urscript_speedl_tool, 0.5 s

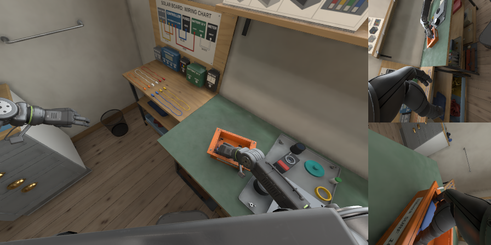R 212 671 312, 19 91 38, -89 0 45, 56, tips 12 -7 104, 12 86 105, 5 37 62, -9 33 55, -18 33 50. L -438 444 332, -7 91 42, -98 0 -17, 56, tips 13 -5 105, 20 -74 106, 5 -74 106, -8 -34 55, -18 -33 50. Base. Head -5 52. Camera 1535, 0 79 61, 100 0 0

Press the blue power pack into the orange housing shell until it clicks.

speedl(in_tool([-0.057, -0.035, -0.105, 0.02, 0.00, 0.06]), a=5) # right
rq_move(108) # right
set_thumb([0.001, 0.023, 0.000]) # right
set_index([-0.002, -0.009, 0.002]) # right
set_middle([0.000, 0.000, 0.000]) # right
set_ring([0.000, 0.000, 0.000]) # right
set_little([0.000, 0.000, 0.000]) # right
speedl(in_tool([0.000, 0.000, 0.000, 0.00, 0.00, 0.00]), a=5) # left
rq_move(77) # left
set_thumb([0.000, 0.000, 0.000]) # left
set_index([0.000, 0.000, 0.000]) # left
set_middle([0.000, 0.000, 0.000]) # left
set_ring([0.000, 0.000, 0.000]) # left
set_little([0.000, 0.000, 0.000]) # left
set_base([0.000, 0.000, 0.000])
set_head([0.00, 0.00])
